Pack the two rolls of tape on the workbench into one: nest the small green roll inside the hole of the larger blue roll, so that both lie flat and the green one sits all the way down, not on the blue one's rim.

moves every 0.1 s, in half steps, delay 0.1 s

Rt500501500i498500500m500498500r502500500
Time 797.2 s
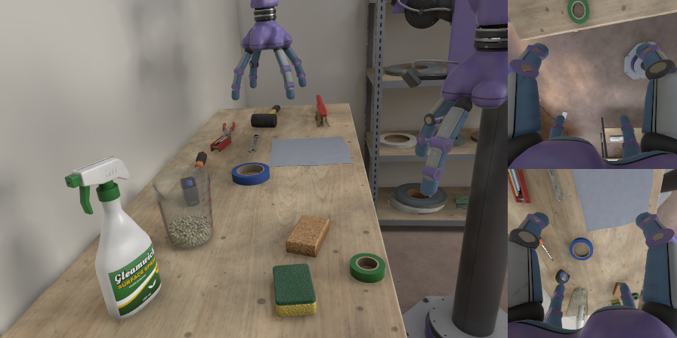C523 R506554526500600500545500411195t500390679i609500679m500609679r391500679 L583566390500600500455500589195t500610679i610500679m500390679r390500679

Rt500504501i493500502m500493502r507500502
Rt500523507i485500504m500485504r515500504
Rt500523507i485500504m500485504r515500504
Rt500523505i485500503m500485503r515500503
Rt500523503i485500503m500485503r515500503
Rt500523502i485500502m500485502r513500502
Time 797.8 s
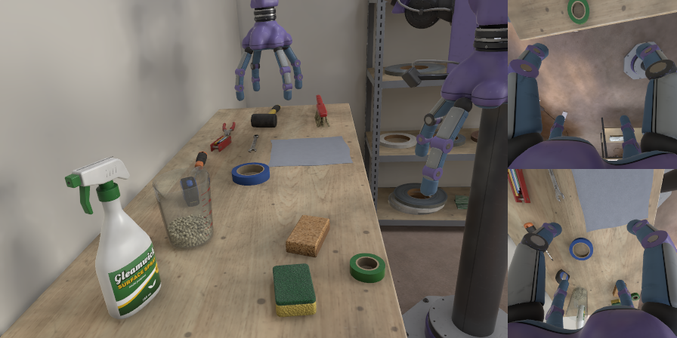C523 R506554526500600500545500411152t500418686i590500684m500590684r410500684 L583566390500600500455500589195t500610679i610500679m500390679r390500679

Rt500523500i485500501m500485501r510500500
Rt500523499i485500501m500485501r506500500
Rt500523497i485500500m500486500r505500499
Rt500524494i485500499m500488500r505500499
Rt500525492i485500499m500488500r505500499
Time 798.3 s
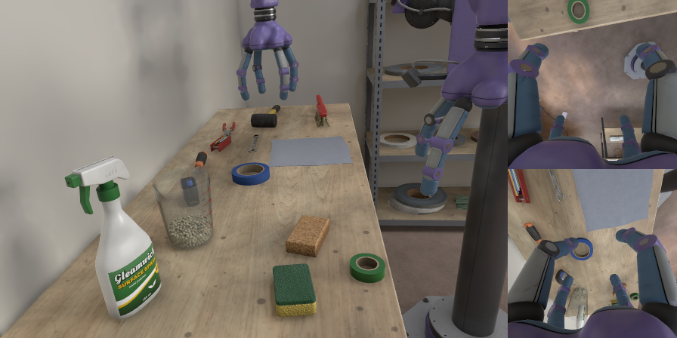C523 R506554526500600500545500411091t500457686i567500685m500568685r424500684 L583566390500600500455500589195t500610679i610500679m500390679r390500679

Ri485500498m500490500r505500499
Ri486500498m500490500r505500499
R494506487494496500500i486500497m500490500r505500499
R485514465484488496500i486500497m500490500r505500499
R478522446478482496500i486500496m500490499r504500498
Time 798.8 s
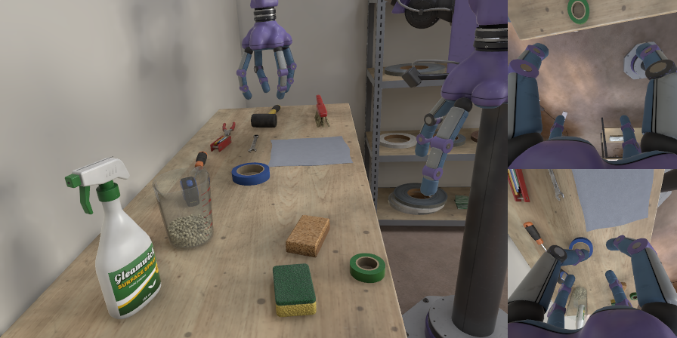C523 R505555524500600497547497412055t500478679i545500682m500552685r431500683 L583566390500600500455500589195t500610679i610500679m500390679r390500679

R475524437472480498500i486500495m500490499r504500498
R474526433468480499500i487500495m500490499r504500498
R472528433466480500500i487500494m500490499r505500498
R474530433466480500500i487500494m500490498
R479530435465482500500i488500493m500490498
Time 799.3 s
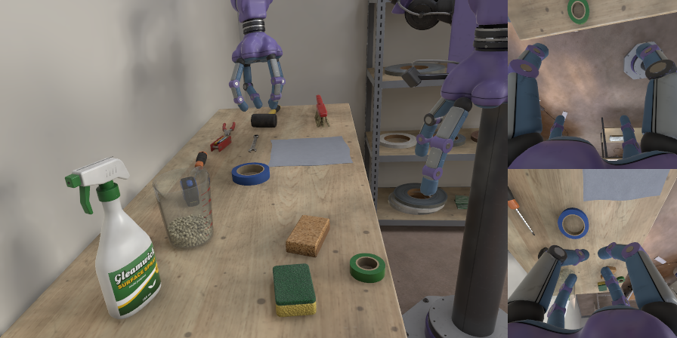C523 R499562506506596472562475426039t500478679i524500674m500537684r439500680 L583566390500600500455500589195t500610679i610500679m500390679r390500679

R481530437465484502500i488500493m500490498
R484530438464484505500i488500493m500490498
R487530441464486507500i489500492m500490497
R490532445463488509500i489500492m500491497
R493530448464490511500i490500491
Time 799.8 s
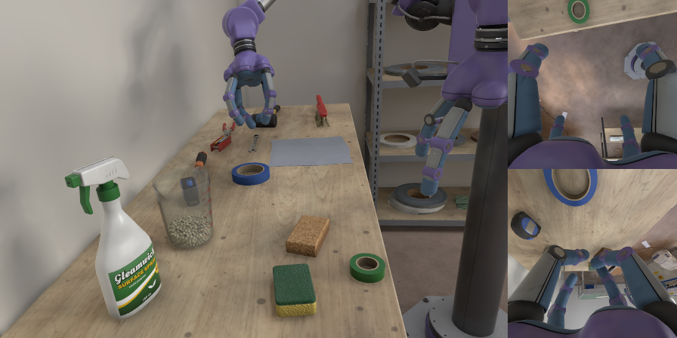C523 R495569488510584446573457446024t500478679i506500663m500522681r440500679 L583566390500600500455500589195t500610679i610500679m500390679r390500679

R498528451464492511500i490500491
R504526457462496513500i490500491
R509526462463498515500i491500490
R516522470465502517500i491500490
R523516479468506518500i492500490
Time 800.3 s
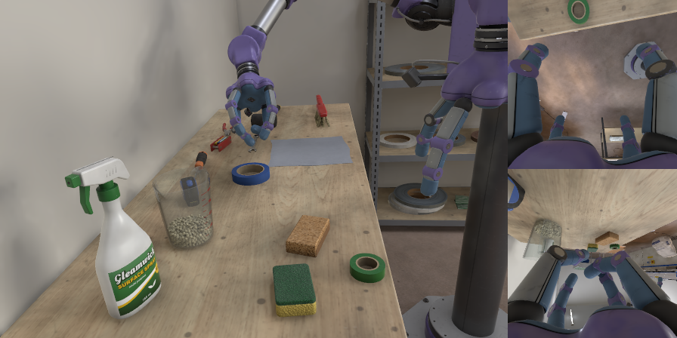C523 R495575476505563423581452466020t500478679i491500649m500518679r440500679 L583566390500600500455500589195t500610679i610500679m500390679r390500679

R530510489468510520500i492500490
R539504497471514521500i493500489
R540502501474514518500i493500489
R536500502481512514500i494500489
R529500500487512512500i495500491
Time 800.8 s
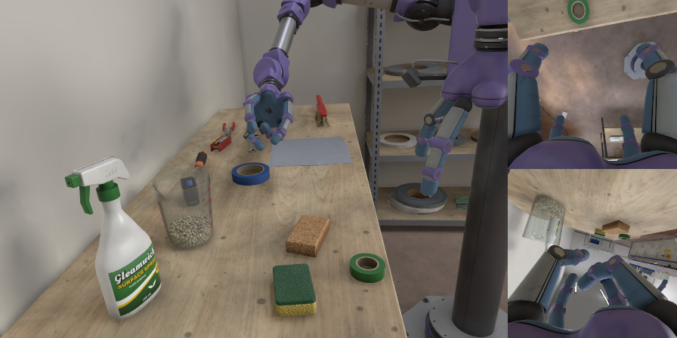C523 R503577473487542410585458468020t500478679i479500633m500518679r440500679 L583566390500600500455500589195t500610679i610500679m500390679r390500679

R529498498489512512500
R525498494491512511500i498500497
R528498488494508508500
R528500483495506506500
R526500482498508507500
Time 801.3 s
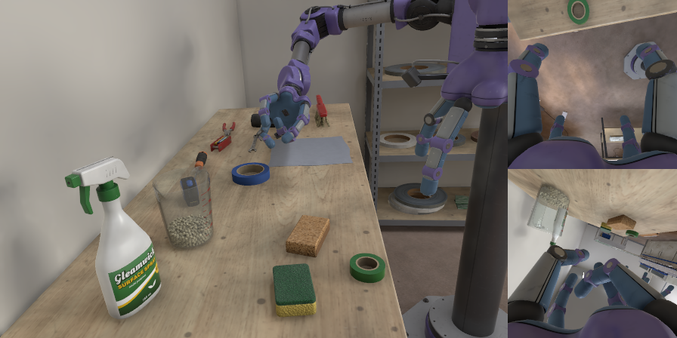C523 R510576472475534409586464463020t500478679i475500626m500518679r440500679 L583566390500600500455500589195t500610679i610500679m500390679r390500679

R520498484498510507500
R520494477502510508500
R524492470506508507500
R526492463510506505500
R521494458514500504500
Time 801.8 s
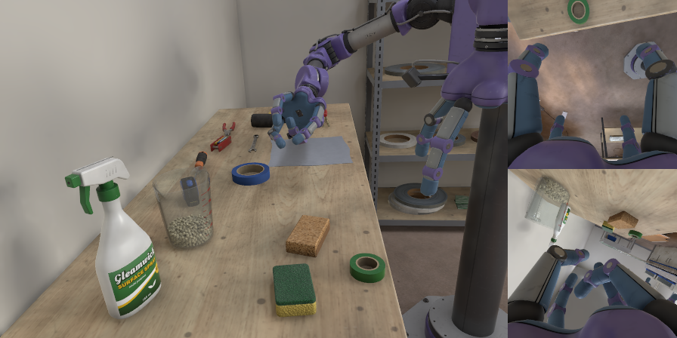C523 R516575465466534412585470456020t500478679i475500625m500518679r440500679 L583566390500600500455500589195t500610679i610500679m500390679r390500679

R519496452517492501500
R516500447519488501500
R511502440521486500500
R510506434523484499500
R510512428523482499500
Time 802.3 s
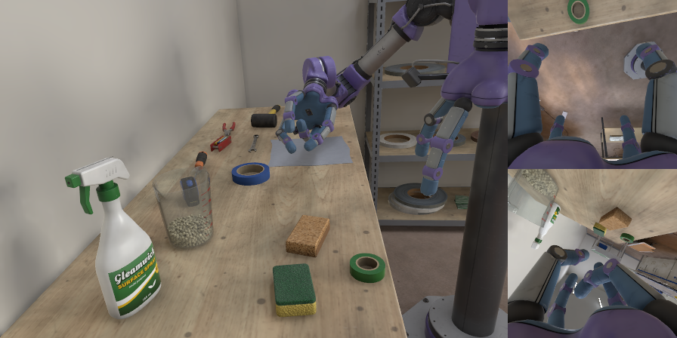C523 R520575452474548416589478460020t500478679i475500625m500518679r440500679 L583566390500600500455500589195t500610679i610500679m500390679r390500679

R510516422525480499500
R513520417527480500500
R517522411527482500500
R521526410529482500500
R522528412530482502500
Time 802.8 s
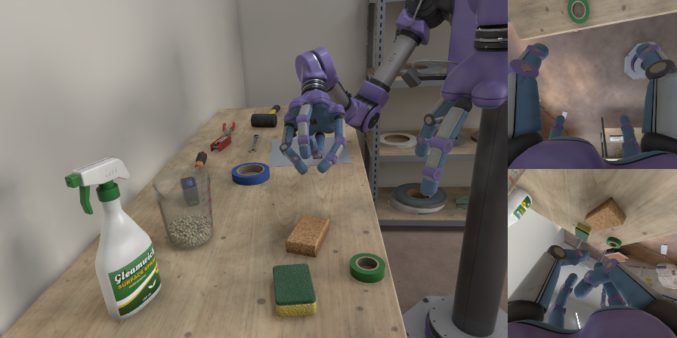C523 R524580432487564424595485472020t500478679i475500625m500518679r440500679 L583566390500600500455500589195t500610679i610500679m500390679r390500679

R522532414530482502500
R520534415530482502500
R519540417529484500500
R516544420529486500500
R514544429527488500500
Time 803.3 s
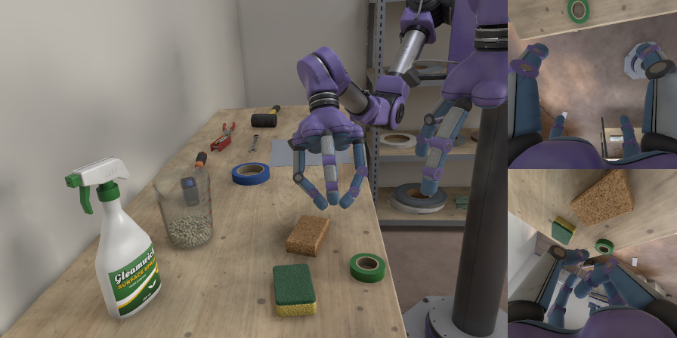C523 R531591408501583445599491487020t500478679i475500625m500518679r440500679 L583566390500600500455500589195t500610679i610500679m500390679r390500679

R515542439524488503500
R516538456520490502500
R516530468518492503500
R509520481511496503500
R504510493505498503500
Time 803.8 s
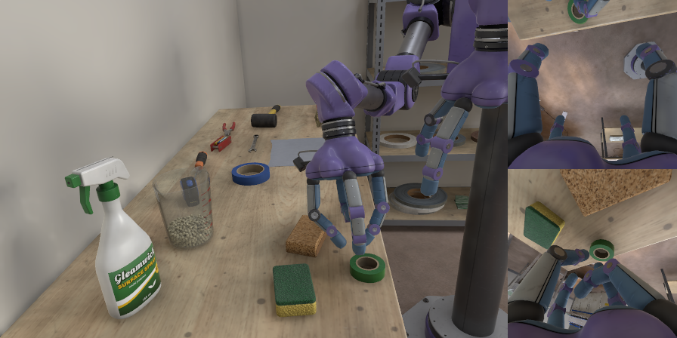C523 R536600395505593463600493496020t500478679i475500625m500518679r440500679 L583566390500600500455500589195t500610679i610500679m500390679r390500679

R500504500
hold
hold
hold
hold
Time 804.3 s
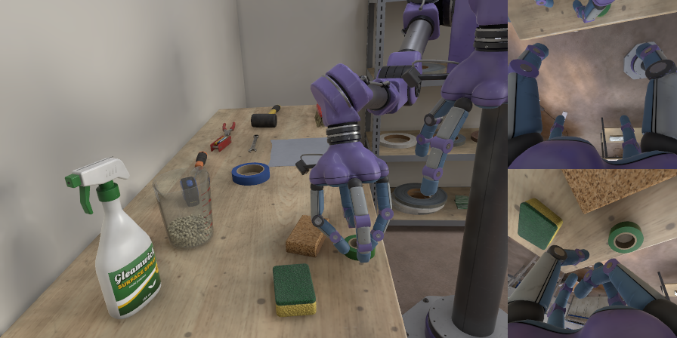C523 R536601395504593464600494497020t500478679i475500625m500518679r440500679 L583566390500600500455500589195t500610679i610500679m500390679r390500679

R500498500500498500500
R497492505502488501500
R497484511507478502500
R498484520509470503500
R498488521509466503500
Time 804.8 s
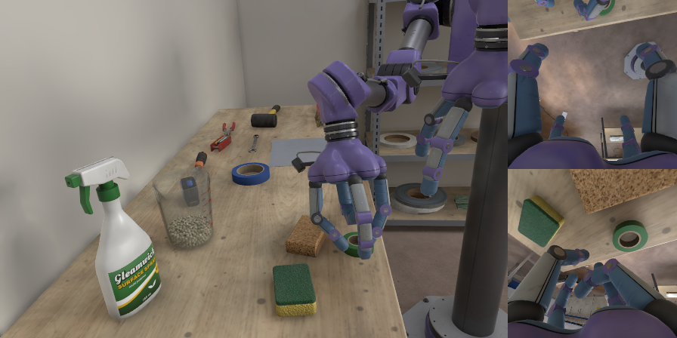C523 R536599396507594467600495508020t500478679i475500625m500518679r440500679 L583566390500600500455500589195t500610679i610500679m500390679r390500679

R499500523509466502500
R499510525509466502500
R499516525509468502500
R501518523508472500500
R501516518508478500500
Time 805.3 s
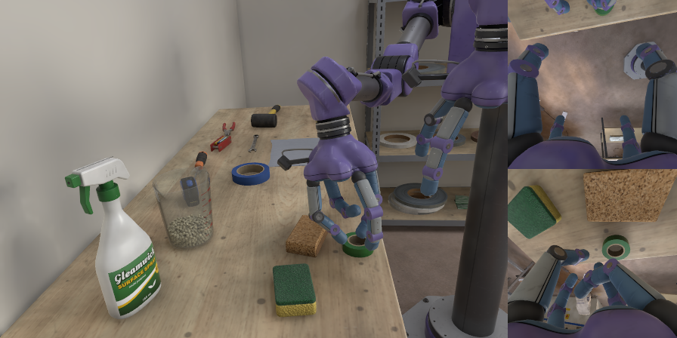C523 R536601403513597478593496537020t500478679i475500625m500518679r440500679 L583566390500600500455500589195t500610679i610500679m500390679r390500679

R500512515506482500500
R500508508
R499504504500496500500
hold
hold
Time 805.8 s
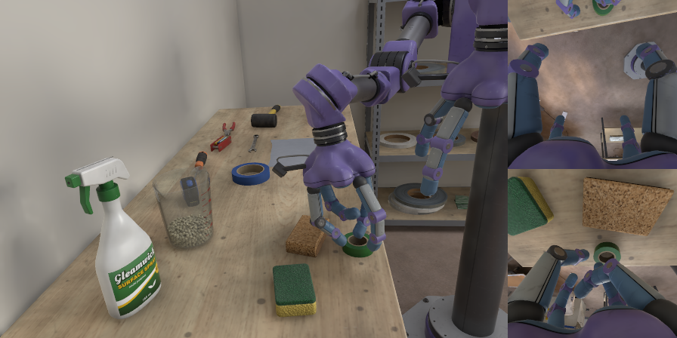C523 R536603406516597483588494547020t500478679i475500625m500518679r440500679 L583566390500600500455500589195t500610679i610500679m500390679r390500679

hold
R501486504503494503500
R502474508506488505500
R503490511507488504500
R502516514507490502500
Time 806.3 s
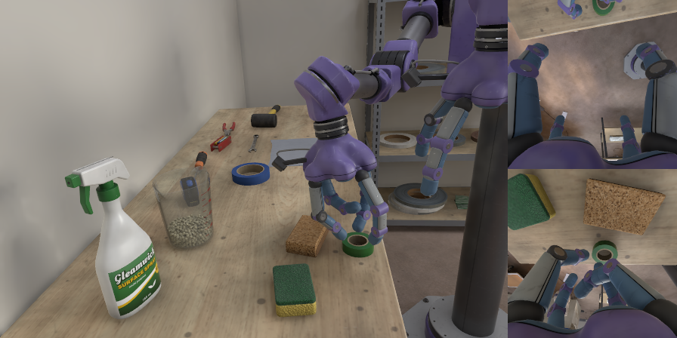C523 R536600407514598486586495552020t500478679i475500625m500518679r440500679 L583566390500600500455500589195t500610679i610500679m500390679r390500679

R501522510
R499510504
hold
hold
hold
R500512500
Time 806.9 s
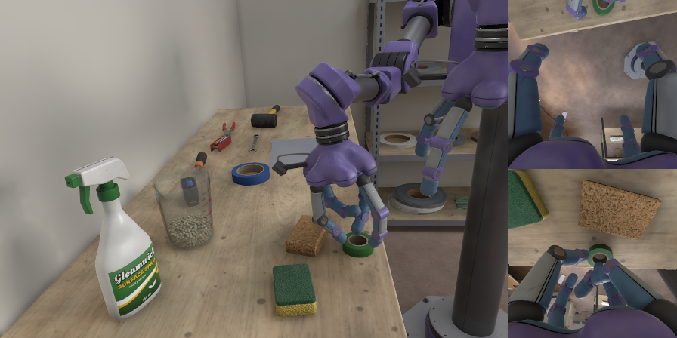C523 R537603409514598488584494554020t500478679i475500625m500518679r440500679 L583566390500600500455500589195t500610679i610500679m500390679r390500679

R500524500
R500530500
R500530500
R500524500
R500518500
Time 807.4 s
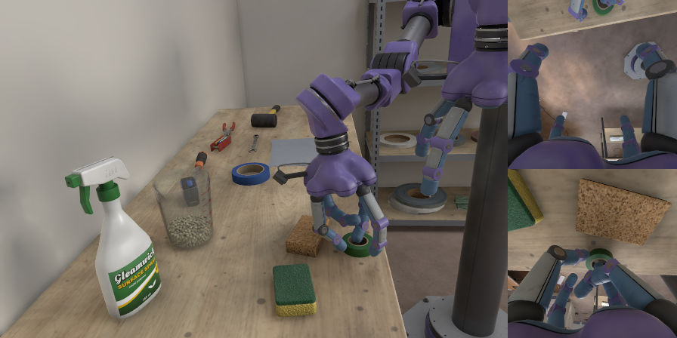C523 R537609409514598489584494554020t500478679i475500625m500518679r440500679 L583566390500600500455500589195t500610679i610500679m500390679r390500679

hold
hold
hold
hold
Rt500507500m500495500
Rt500510498m500490495
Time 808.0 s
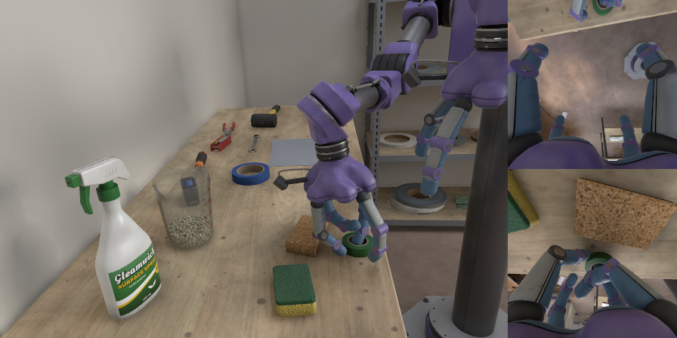C523 R537611409514598488584494554018t500480679i475500625m500517679r440500679 L583566390500600500455500589195t500610679i610500679m500390679r390500679

Rt500511497m500490495
Rt500513494m500490494
Rt500513494m500490494
Rt500513494
Rt500513494
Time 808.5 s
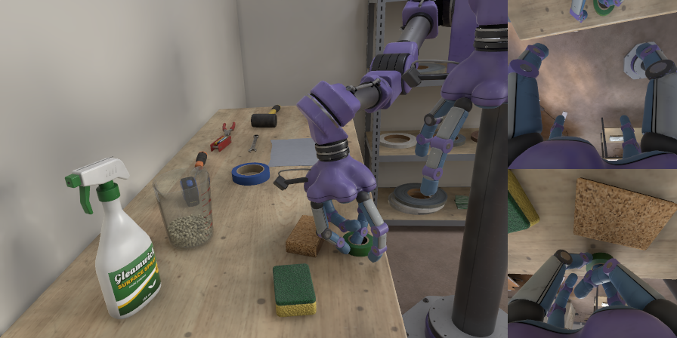C523 R537611409514598488584494554007t500488678i475500625m500515678r440500679 L583566390500600500455500589195t500610679i610500679m500390679r390500679

hold
Rm500487493
Rt500510493m500486492
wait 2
R499466504500498500500
R497434511
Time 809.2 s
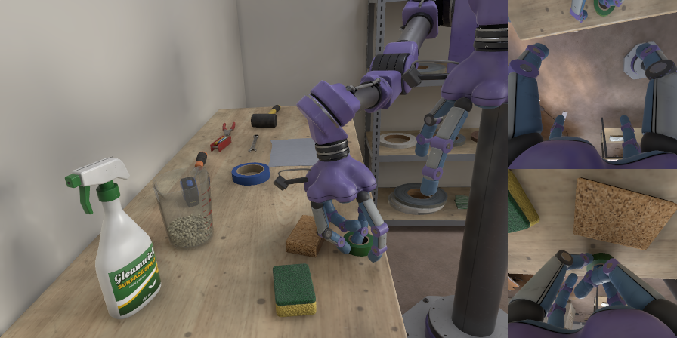C523 R537610409514598489584494554007t500489677i475500625m500516678r440500679 L583566390500600500455500589195t500610679i610500679m500390679r390500679

R482422530499496498500
R468434553499496498500
R450454571498496499500
R443474582498498501500
R438490587498498501500
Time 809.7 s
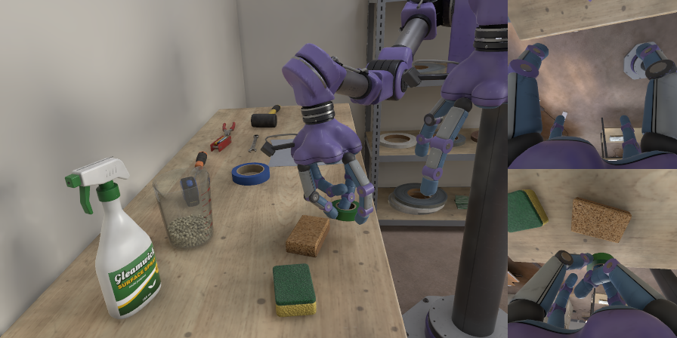C523 R529594421514598487582496557007t500489677i475500625m500516678r440500679 L583566390500600500455500589195t500610679i610500679m500390679r390500679

R439496589498498501500
R442500591497500503500
R443502588497500503500
R443504590499500502500
R445504589499500502500
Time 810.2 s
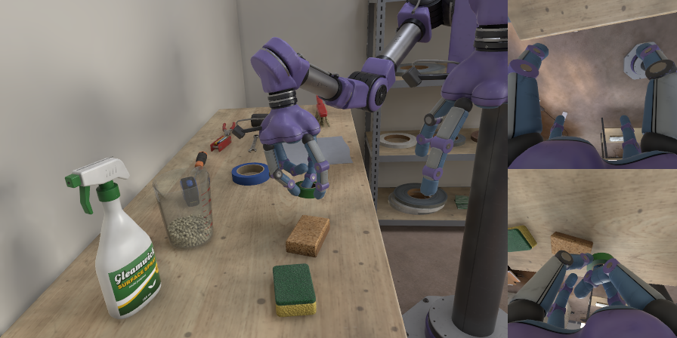C523 R513593444512598484582500557007t500489677i475500625m500516678r440500679 L583566390500600500455500589195t500610679i610500679m500390679r390500679

R448504591499500502500
R448504593499502502500
R450502592499502502500
R453502593
R453500593499500502500
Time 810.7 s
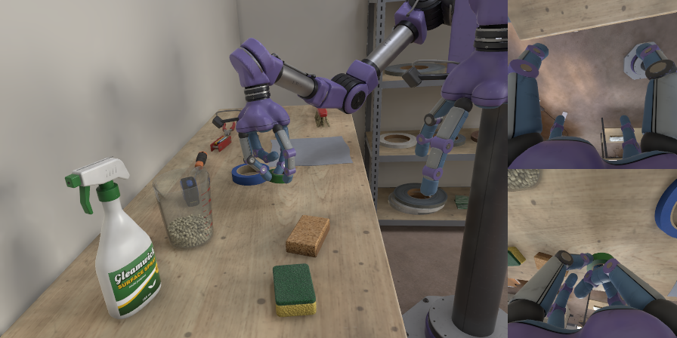C523 R499594469509598482582503557007t500489677i475500625m500516678r440500679 L583566390500600500455500589195t500610679i610500679m500390679r390500679

R453500595501502502500
R457500594501502502500
R459500594501502502500
R463498586502502501500
R469498576502502501500
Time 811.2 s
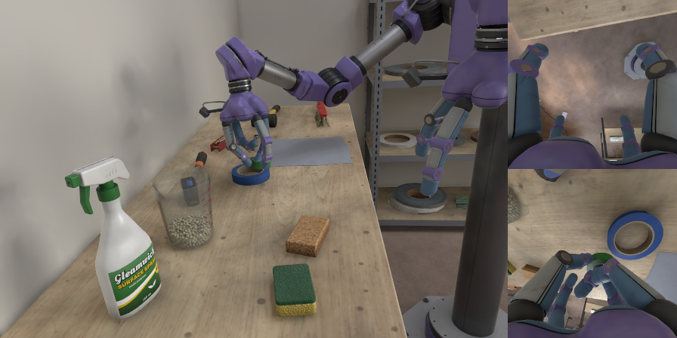C523 R487594494506598482583505555007t500489677i475500625m500516678r440500679 L583566390500600500455500589195t500610679i610500679m500390679r390500679

R475498562
R479498550
R488500531
R493500512
hold
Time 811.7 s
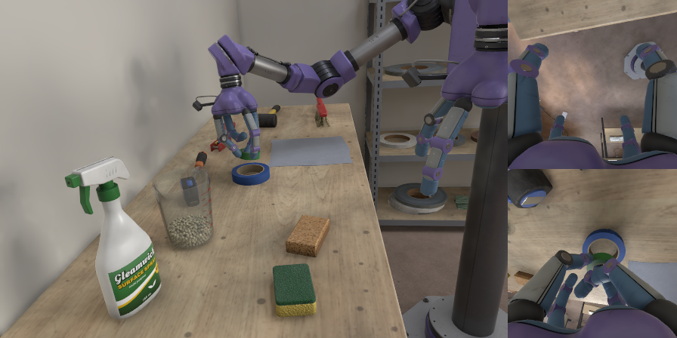C523 R482594507506598482583505555007t500489677i475500625m500516678r440500679 L583566390500600500455500589195t500610679i610500679m500390679r390500679

R500500500501502502500
hold
hold
R503508503495500510500
R506516505487500520500
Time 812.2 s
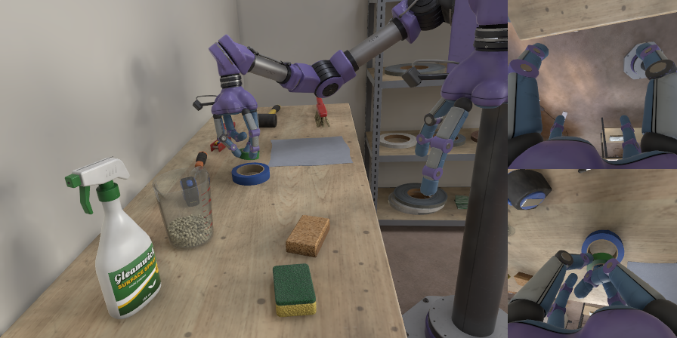C523 R482594506504598482584506554007t500489677i475500625m500516678r440500679 L583566389500600500455500589195t500610679i610500679m500390679r390500679

R508522506483500526500
R509526502481498527500
R508530500485498519500
R504530501493498511500
R502530499497500503500
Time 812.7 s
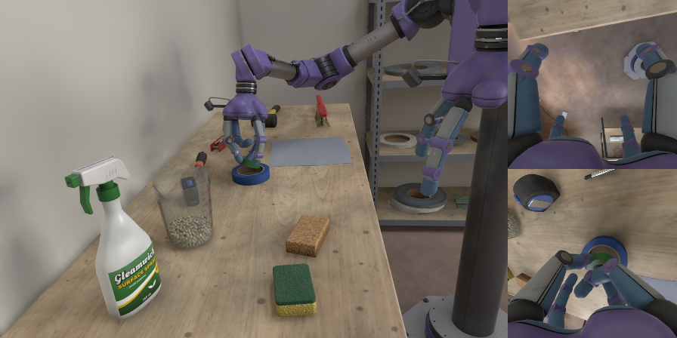C523 R483601507485594470580529552007t500489677i475500625m500516678r440500679 L583566390500600500455500589195t500610679i610500679m500390679r390500679

R500528500
R501520502
R500512500
R500506500
hold
